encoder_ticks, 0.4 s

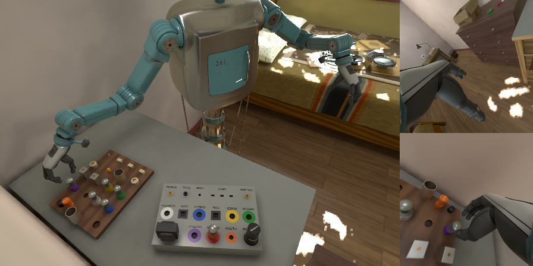R joints -12 31 66 89 17 -73 16, 165 -747 116, 0 0 -100, 28 -96 0, 37, tips 15 21 125, 24 73 125, 6 73 125. L joints -9 55 18 122 51 -75 17, 397 423 206, 0 0 -100, -100 0 0, 96, tips 15 12 123, 21 -106 124, 4 -106 125. Torso joints 435. Base. Camera 862 -517 816, -64 32 -70, 47 88 -3
1907,2395,2794,3060,2245,1215,2234,37,15,21,125,24,73,125,6,73,125,1947,2675,2253,3432,2627,1199,2240,96,15,12,123,21,-106,124,4,-106,125,435,0,0,2048

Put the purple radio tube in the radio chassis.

1917,2371,2778,3013,2235,1283,2229,37,15,21,125,24,73,125,6,74,126,1946,2675,2254,3432,2627,1199,2239,96,15,12,123,21,-106,124,4,-106,125,435,0,0,2048
